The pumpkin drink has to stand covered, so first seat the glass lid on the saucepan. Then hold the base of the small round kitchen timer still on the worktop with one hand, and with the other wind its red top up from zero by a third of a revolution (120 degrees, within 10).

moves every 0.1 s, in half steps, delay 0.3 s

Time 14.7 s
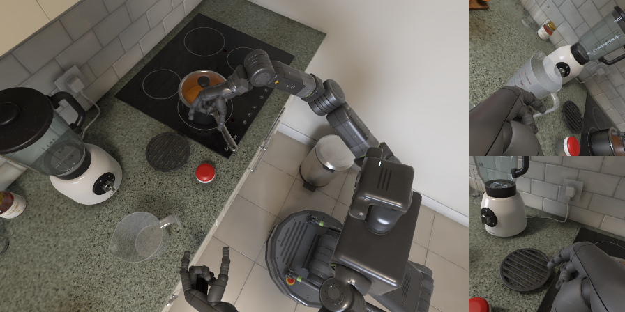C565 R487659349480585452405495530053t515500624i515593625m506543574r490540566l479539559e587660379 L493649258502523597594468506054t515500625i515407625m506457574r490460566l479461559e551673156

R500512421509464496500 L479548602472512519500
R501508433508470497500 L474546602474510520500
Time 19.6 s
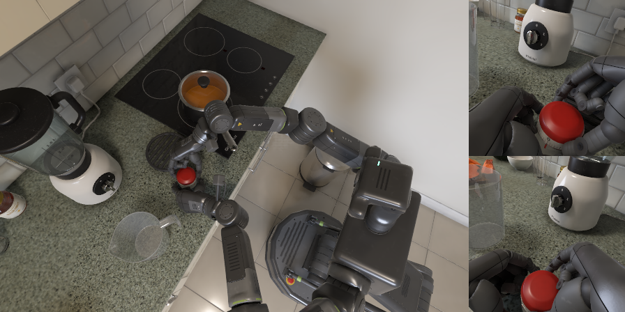C565 R472681316502588453400500495036t515511625i515581626m506544572r490540564l479539557e569664353 L473689313482565573597501523035t515487624i516419625m506456572r490460564l479461557e523642208

R506500501500532500500m500500497r500500497l500500498 Lt503467492m500500497r500500497l500500498
R507500499500540500500
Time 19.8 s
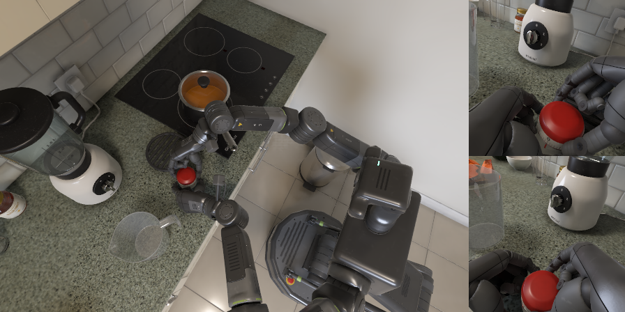C565 R472681316501588453400500497036t515511625i515581625m506544570r490540562l479540556e569664354 L473689313482565574597501523035t515487624i516419625m506456570r490460562l479461556e523642208

R507500499500542500500m500500497r500501497l500500498 Li502531493m500500497r500499497l500500498
R507500499500542500500 Lt503469493i502530493m501500497l500499498
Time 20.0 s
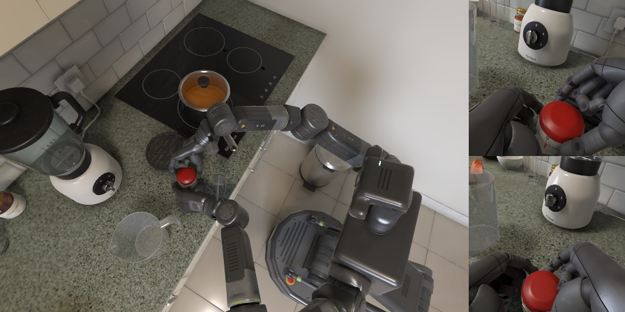C565 R472681316498588453400500505036t514511624i515581625m506544568r490540561l479540555e570663356 L473689313482565574597501523034t515487624i516419625m506456568r490460560l479461555e522643207

R507500499500542500500m500500497l500501498
R507500499500544500500 Lt503470493i503528494m500499498r499499499
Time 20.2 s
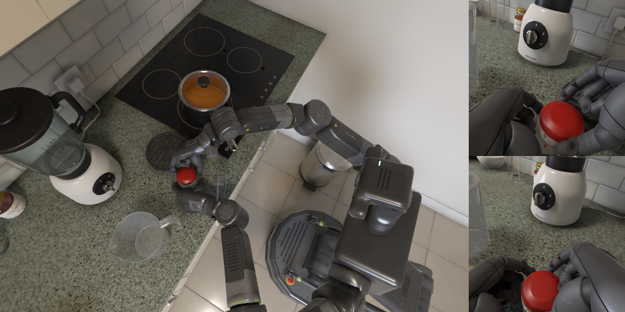C565 R472681316491588454402500519036t514511624i515581625m506544567r490540559l479540553e573661359 L473689313483565574597501523034t515487624i516419625m506456567r490460559l479461553e522643207

R508500497500544500500m500501498r500501499 Lt503471494i503527495l500499499
R506500497500538500500 Lt503472494r499499499
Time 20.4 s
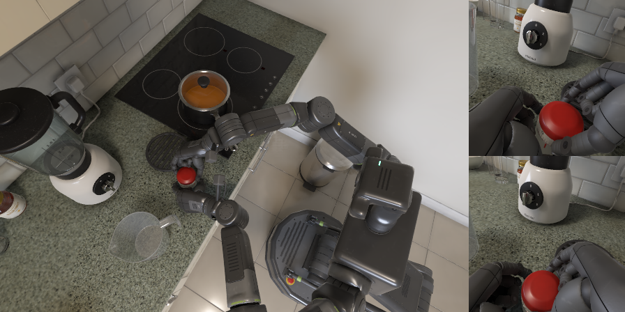C565 R473681316484588456406500533036t514511624i515581625m506544565r490541558l479540552e574658360 L473689313483565574597501522035t515487624i515419625m506456565r491459557l479460552e522643207

R505500498500530500500 Li502526495r500498499l500499499
R503500499500520500500r499501499l500501500
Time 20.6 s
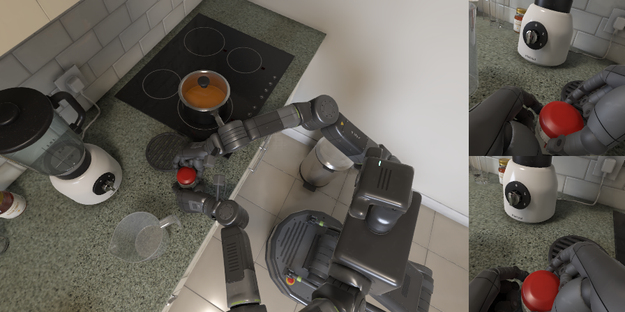C565 R473681316478588458412500547036t515511624i515581625m506544564r490541557l478541551e576655360 L473689313483565574597501522035t515487624i515419625m507456563r490459557l479460552e522643207

L502498501
R503500499
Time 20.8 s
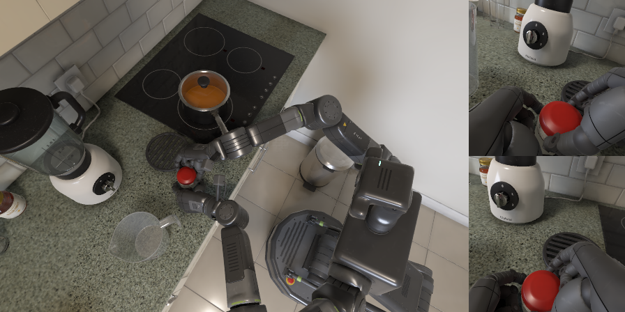C565 R473681316473588461418500558036t515511624i515581625m506545563r490542557l478541551e576652358 L473689313483565574597501523035t515487624i516419626m506455563r490458556l478459551e522643207

hold
hold
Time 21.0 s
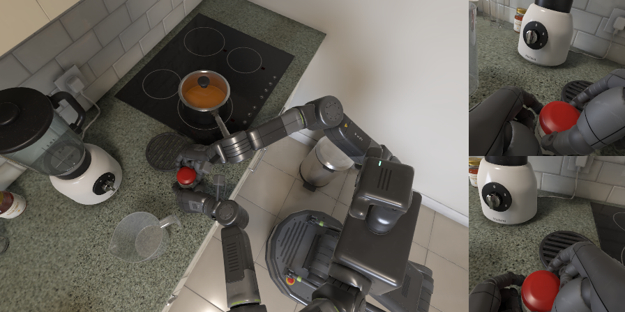C565 R473681316470588463422500562036t515511624i515581625m506545563r490542556l478542551e576651356 L473689313483565574597501523035t515487624i515419625m506455563r490457556l478459551e522643207

R503498499t501516498i501483498
Rt500499500i500499500
R503496499i500501500
Rt500499500i500501500
R503494499t500499500i500501500
R504492500t500498500i500502500
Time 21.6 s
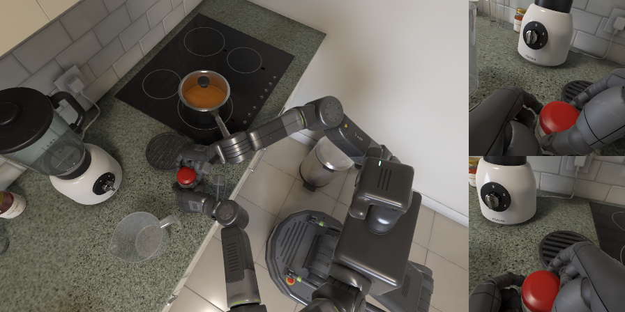C565 R473681316471588463422500563039t514510624i515582625m506545563r490542556l478542551e576650356 L473689313483565574597501522035t515487624i515419625m506455563r490457556l478459551e522643207

R504488502500496500500t501493500i500507500m500499504r500500503l501498502
R504486502500488500500t501495500i500508500m500498507r500499504l500499503
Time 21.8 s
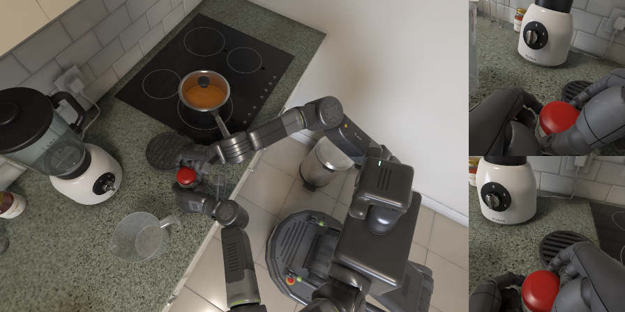C565 R473681316471588463422500562040t514509624i515584625m506545563r490542556l478542551e576650356 L473689313482565574597501523035t516487624i515419625m506455563r490457556l478459551e522643207

R501486503500478500500i500505500m500498508r501497504l501498505
R501486503500470500500i500500499m500500506r500499505l500499503
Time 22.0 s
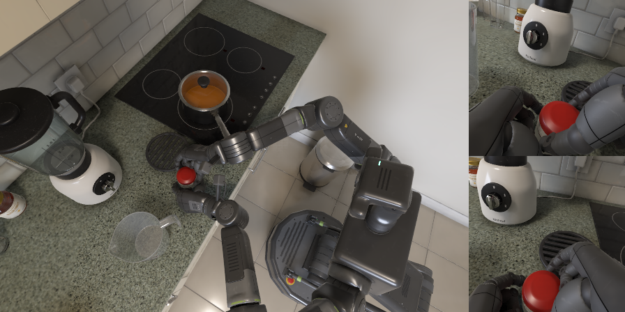C565 R473681316471588463422500562042t514508624i515585625m506545563r490542556l478542551e576650356 L473689313482565574597501523035t516487624i515419625m506455563r490457556l478459551e522643207

R501490503500466500500t499500500i500498500m500501504r500500504
R501496503499464502500m500501503r500500504l500500502
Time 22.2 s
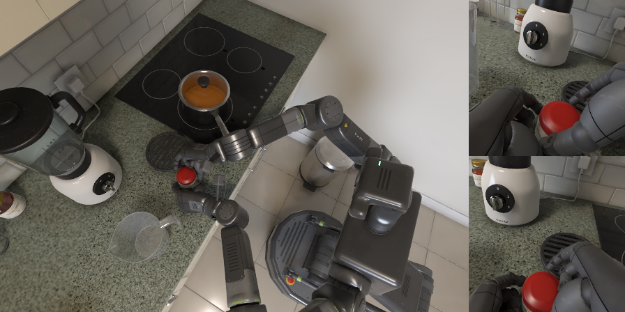C565 R473679316473588462419500558048t515504624i515591626m506543568r490542559l478541553e576650356 L473689313482565573597501523035t516487624i515419625m506455563r490457556l478459551e522643207

R499498502499462502500t500501500r500500502
R499498502500462500500r500500502
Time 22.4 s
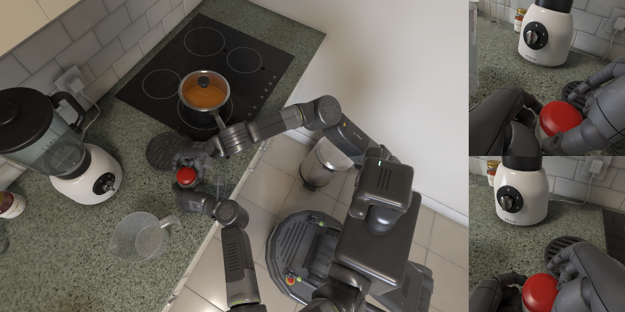C565 R473678316477588459413500549048t515504624i515590625m506543572r490540562l478540556e576652358 L473689313482565573597501523035t516487624i515419625m506455563r490457556l478459551e522643207

R500500500500464500500r500500502l501500502
R502502501500464500500 Lt501472494i503527495
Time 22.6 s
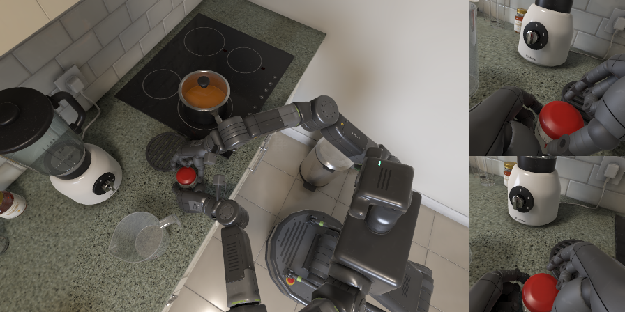C565 R473678316482588457407500537048t515504624i515590625m506543573r490540564l478540557e575655359 L473689313482565573597501523035t516487624i515419625m506455563r490457556l478459551e522643207

R502508501500464500500
R500510500500464500500l500499501
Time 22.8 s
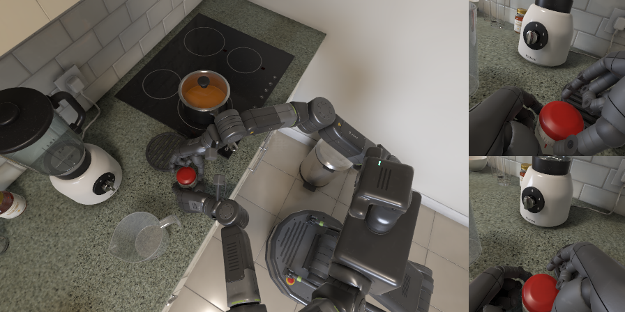C565 R473678316489588455403500525047t515504624i515590626m506544574r490540565l478540557e574658359 L473689313482565573597501523035t516487624i515419625m506455563r490457556l478459551e522643207

R500512500500472500500
R502508501499482502500
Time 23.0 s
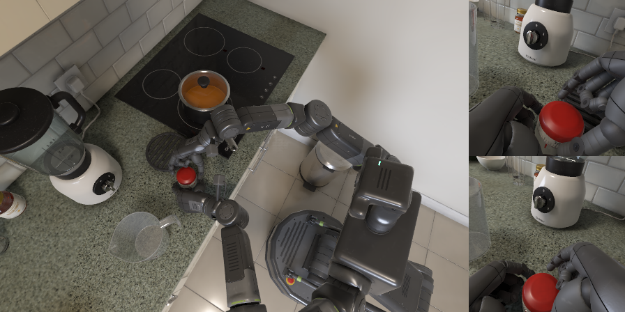C565 R473679316494588454401500512047t515504624i515589626m506544574r490540566l479540559e572660358 L473689313482565573597501523035t516487624i515419625m506455563r490457556l478459551e522643207

R504504500499492502500
hold
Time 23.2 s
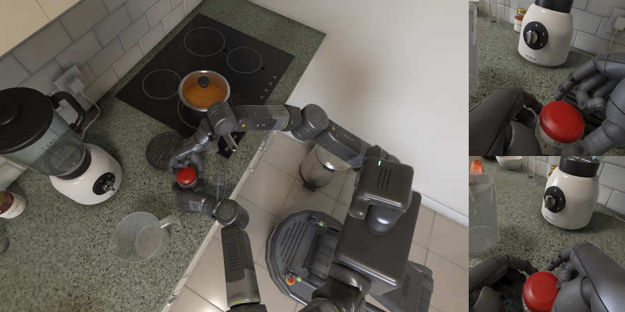C565 R472680316500588453400500500047t515504624i515589626m506544574r490540566l479539559e570663356 L473689313482565573597501523035t516487624i515419625m506455563r490457556l478459551e522643207

hold
Rt500503500i500498500
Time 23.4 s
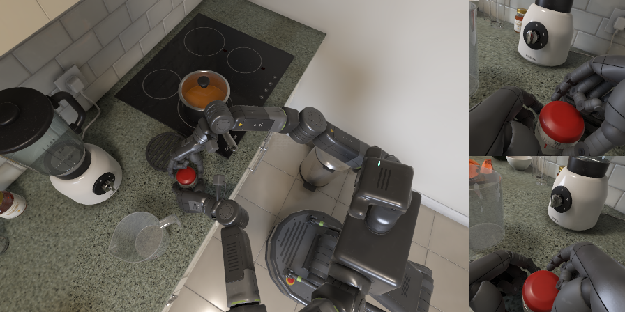C565 R472681316502588453400500495047t515504624i515589626m506544574r490540566l478539560e569664354 L473689313482565574597501523035t516487624i515419625m506455563r490457556l478459551e522643207

Rt500509500i500492500
Rt500512500i500489500
Rt500501500i500499500
Rt500508500i500492500m500500499r500500499l501501499
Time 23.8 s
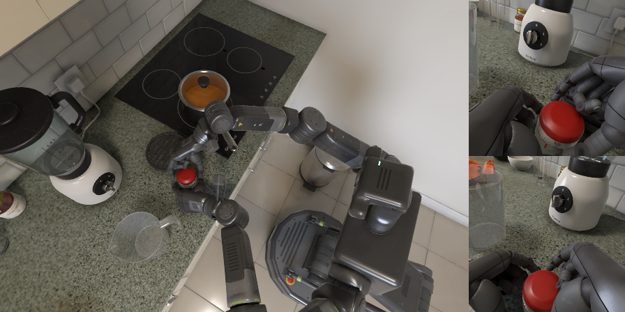C565 R472681316502588453400500495047t515505624i515589626m506544574r490540566l478539560e569665354 L473689313482565573597501523035t516487624i515419625m506455563r490457556l478459551e522643207

Rt501520498i502480498m500500497r500500497l501501498
Rt502532494i503468494l501500497
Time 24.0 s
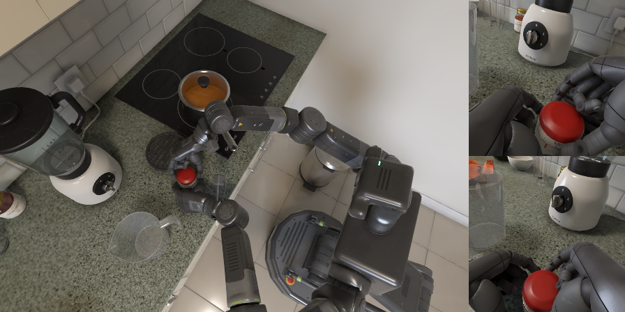C565 R472681316502588453400500495038t515510624i515584626m506544574r490540566l478539560e569665354 L473689313482565573597501523035t516487624i515419625m506455563r490457556l478459551e522643207

Rm500500497r500500497l501500497
Rt502533493i503468493m500500497r500500497
R504498502500508500500m500500497r500500497l500500498
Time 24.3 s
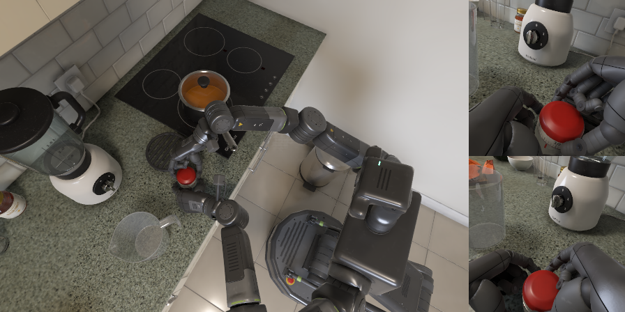C565 R472681316502588453400500495036t515512625i515583626m506544572r490540565l479540558e569665354 L473689313482565573597501523035t516487624i515419625m506455563r490457556l478459551e522643207

R506498501500516500500m500500497r500500497l500500498
R506498501502528501500m500500497r500500497l500500498
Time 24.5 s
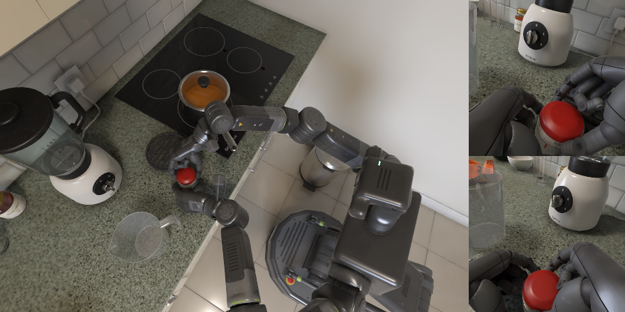C565 R472681316502588453400500495035t515513625i515582626m506544570r490540563l479539556e569665354 L473689313482565573597501523035t516487624i515419625m506455563r490457556l478459551e522643207

R506500501502536501500
R506500501500542500500t504532493m500500497r500501497l500501498 Lt501471494i502528494
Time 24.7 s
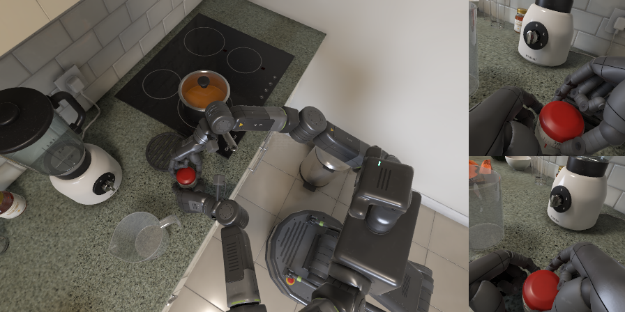C565 R472681316501588453400500498035t515513625i516582626m506544568r490540561l479539555e569664355 L473689313482565574597501523035t515487624i515418626m506455563r490457556l478459551e522643207

R506500501500542500500e520468510
R506500501500544500500
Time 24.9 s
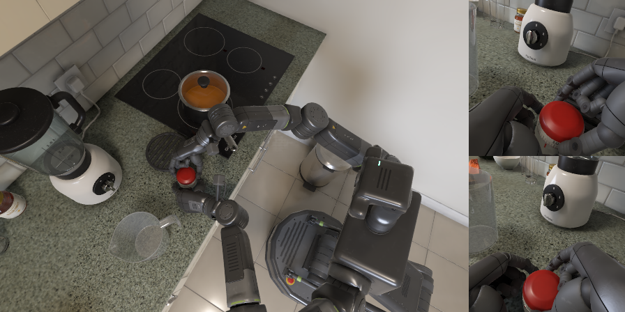C565 R473681316496588454400500509035t514513625i516582626m506544567r490540560l479539554e571663358 L473689313482565574597501523035t515487624i516418626m506455563r490457556l478459551e522643207

R507500499500544500500m500501498r500501499l500501499
R507498499500542500500
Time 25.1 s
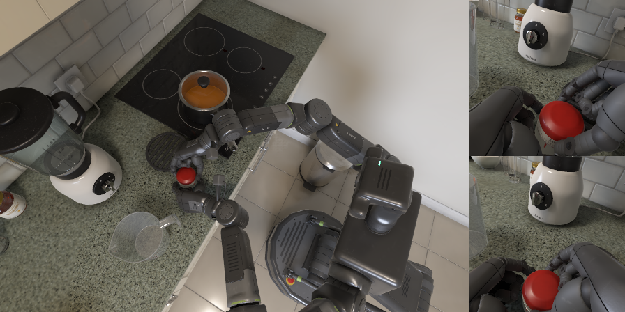C565 R473681316489588454403500523035t515513625i516583626m506544565r490540558l479540553e573661360 L473689313482565574597501523035t515487624i515418626m506455563r490457556l478459551e522643207

R507498499500540500500
R505498498500534500500i502467492r499501499l500501499
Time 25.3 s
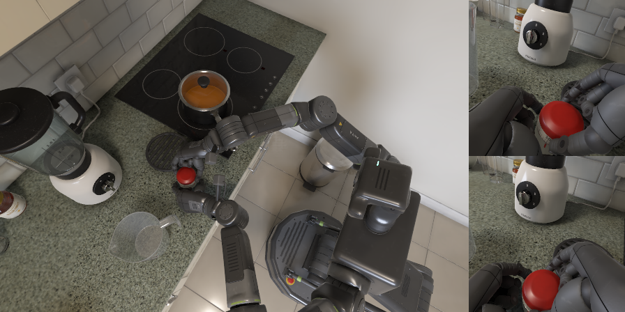C565 R473681316483588457407500537035t515513625i516583626m506544564r490541557l479540552e575657360 L473689313483565574597501523035t515487624i515418625m506455563r490457556l478459551e522644207

R504498500500526500500
R504498500500516500500
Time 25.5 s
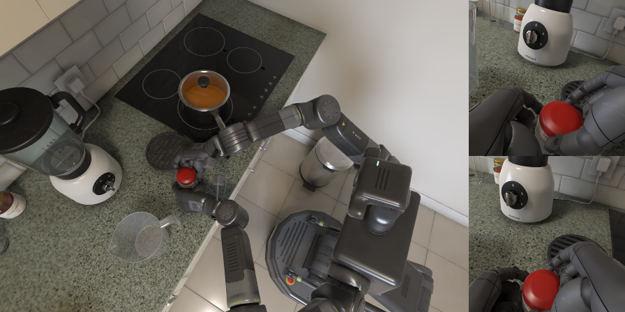C565 R473681316477588460413500550036t515513625i516583626m506545563r490541557l478541552e576653359 L473689313483565574597501523035t515487624i515418625m506455563r490457556l478459551e522644207

hold
hold
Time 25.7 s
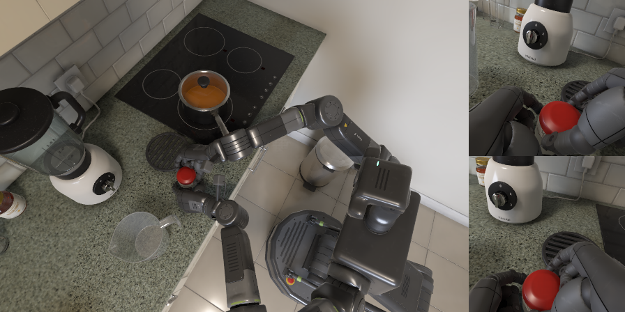C565 R473681316472588462419500559036t515513625i515582626m506545563r490542557l478542551e577651357 L473689313483565574597501522035t515487624i515418625m506455563r490457556l478459551e522644207

Lt502472494
hold
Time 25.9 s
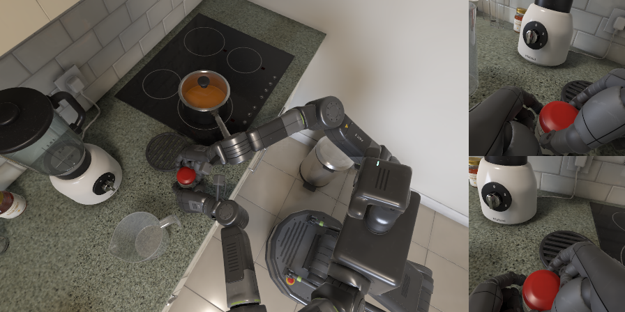C565 R473681316470588464422500563036t516513625i515582626m506545563r490542556l478542551e577650356 L473689313483565574597501522035t515487624i515418625m506455563r490457556l478459551e522644207

Rt501517498i502483498
Rt500501500i500500501
R504496502t500499500i500501500
Rt500498500i500501500
R502494501t500498500i500501500
Rt500498500i500502500
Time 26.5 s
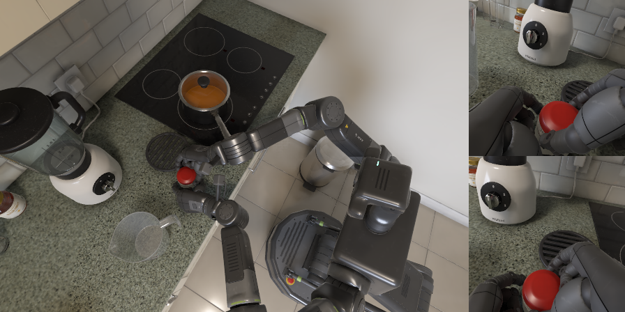C565 R473681316470588464422500563038t516512625i515584626m506545563r490542556l478542551e577650356 L473689313483565574597501523035t515487624i515418625m506455563r490457556l478459551e522644207

R503490499500496500500t500492500i500507500m500499504r500500503l500498503
R502488501500490500500t499494500i500505500m500498507r500499504l500499503
R501486503500484500500t499496500i500502500m500499509r501497505l501498506
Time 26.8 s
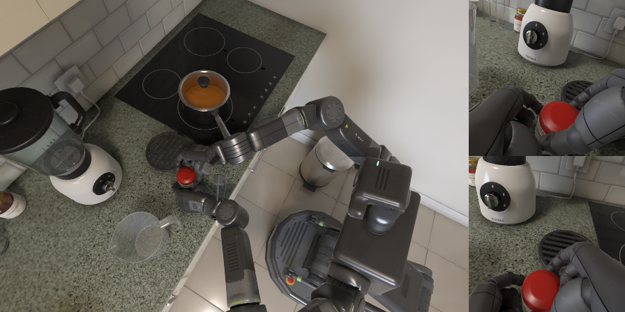C565 R473681316471588464422500563040t516510625i515585626m506545563r490542556l478542551e577650355 L473689313482565574597501523035t515487624i515419625m506455563r490457556l478459551e522644207

R502486505499474502500r500499505l501500504 Li503527495
R503488504499468502500m500501504r500499504l500500503
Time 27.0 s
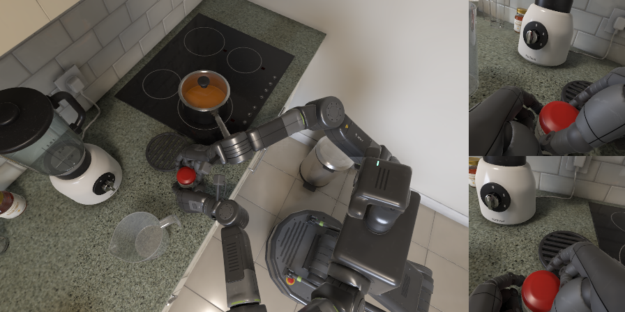C565 R473681316471588464422500562043t516508625i515587626m506544563r490542557l478542551e577649355 L473689313482565574597501523035t515487624i515419625m506455563r490457556l478459551e522644207

R500494504500464500500m500500503r500501503l500500502
R499496502500464500500t500501500m500500502r500500502
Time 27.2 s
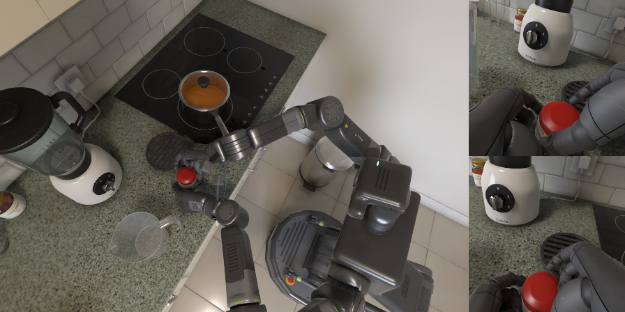C565 R473679316473589462419500558048t515504625i515590626m506543569r490541560l478540554e577650356 L473689313482565574597501523035t515487624i515419625m506455563r490457556l478459551e522644207

R499498502500462500500r500500502
R501498503499462502500l500500501
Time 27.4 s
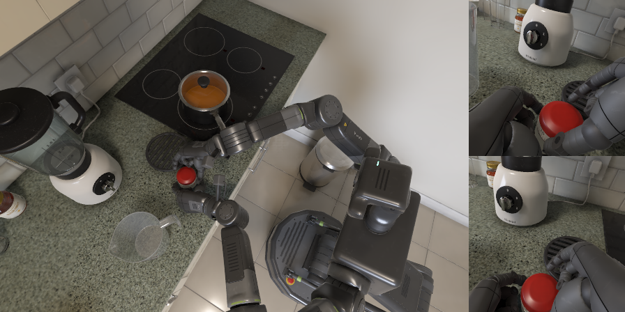C565 R473678316477588459413500549048t515504625i515589626m506543572r490540563l478540557e576652358 L473689313482565573597501523035t515487624i515418625m506455563r490457556l478459551e522644207

R502502501500462500500
R500506500500464500500
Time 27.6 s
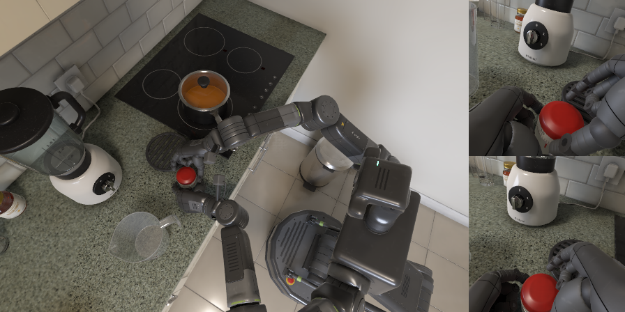C565 R473678316483589457407500537048t515504625i515589626m506543574r490540564l478540558e575655359 L473689313482565573597501523035t515487624i515418626m506455563r490457556l478459551e522644207

R500510500500464500500l501499501
R502512501500470500500
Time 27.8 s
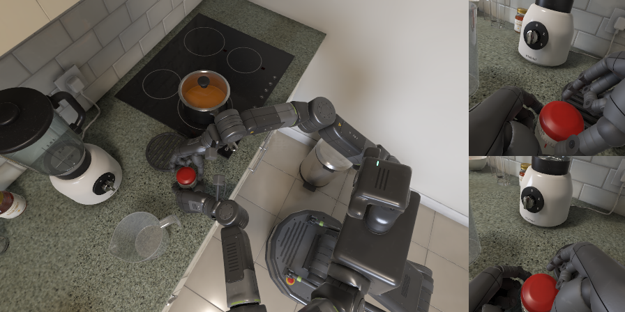C565 R473678316488588455403500525047t515504625i515589626m506543574r490540565l478540558e574658359 L473689313482565573597501523035t515487624i515418626m506455563r490457556l478459551e522644207

R502510501500478500500
R502504501499486502500
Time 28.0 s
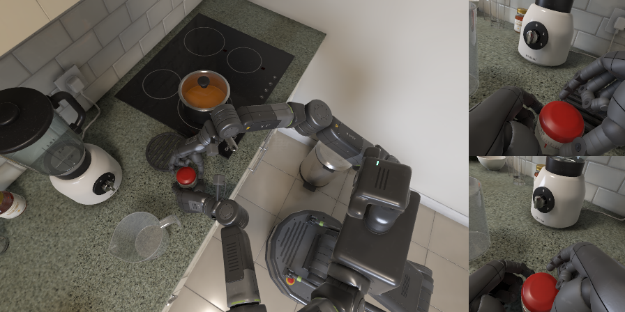C565 R473679316494588454401500512047t515504625i515589626m506543574r490540566l478540559e572661358 L473689313482565573597501523035t515487624i515418626m506455563r490457556l478459551e522644207

hold
hold
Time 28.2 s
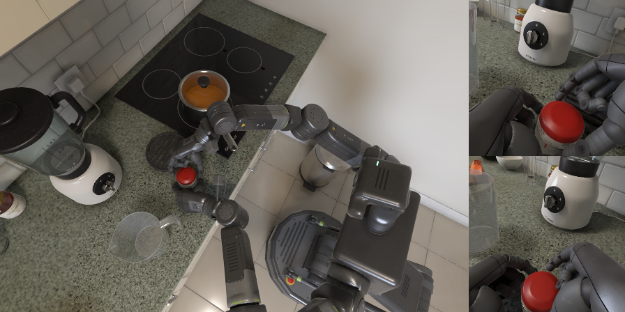C565 R473680316500588453400500501047t515504625i515589626m506543574r490540566l479539559e570663356 L473689313482565573597501523035t515487624i515418626m506455563r490457556l478459551e522644207

hold
R504498500
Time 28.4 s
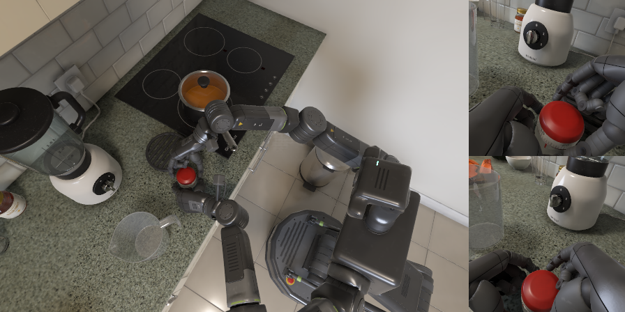C565 R472681316502588453400500495047t515504625i515589626m506543574r490540566l479539560e569664354 L473689313482565573597501523035t515487624i515418626m506455563r490457556l478459551e522644207

Lt502471494i502528494
Rt500503500i500497500
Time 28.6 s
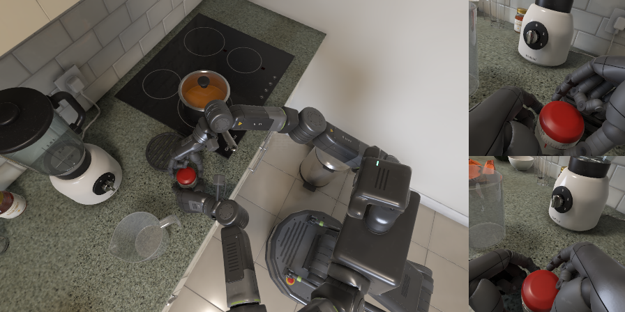C565 R472681316502588453400500494047t515504625i515589626m506543574r490540566l479539560e569664354 L473689313482565573597501523035t515487624i515418626m506455563r490457556l478459551e522644207

Rt500509500i500491500
Rt500510500i500491500
Rt500509500i500491500
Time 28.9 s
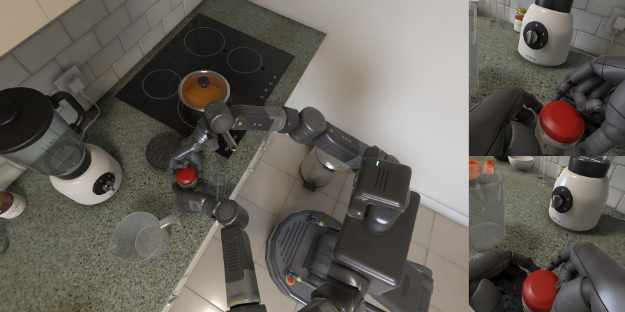C565 R472681316502588453400500494047t515504625i515589626m506543574r490540566l479539560e569664354 L473689313482565574597501523035t515487624i515419625m506455563r490457556l478459551e522644207

Rt500502500i500496500
Rt501514498i502484498m500500497r500501498l500500498 Lt502472494i503527495
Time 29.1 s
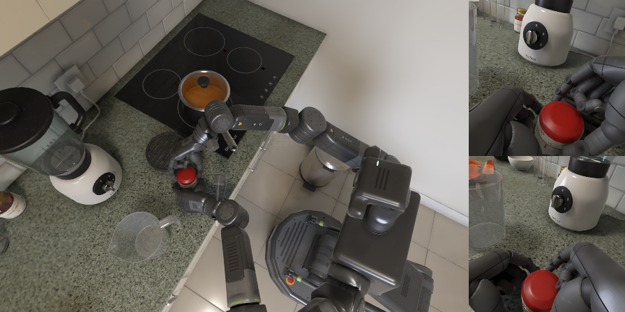C565 R472681316502588453400500495040t515509625i515584626m506543574r490540566l479539560e569664354 L473689313482565573597501523035t515487624i515419625m506455563r490457556l478459551e522644207

Rt502527495i503473495r500500497
Rt502529495i503471494m500500497l501500497
R504498500500504500500t502533493i503467492m500500497r500500497
R506498501500512500500m500500497r500500497l501501497
R506498501500522500500m500500497
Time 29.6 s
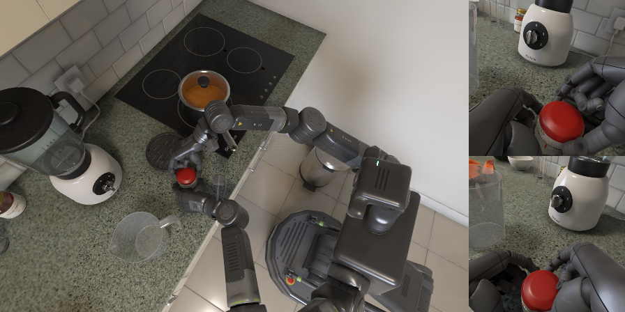C565 R472681316502588453400500495036t515512624i516582626m506543572r490540564l479539558e569665354 L473689313482565573597501523035t516487624i515419625m506455563r490457556l478459551e522644207

R506498501500534500500m500500497r500500497l500500498
R506500501500540500500m500500497l500500498
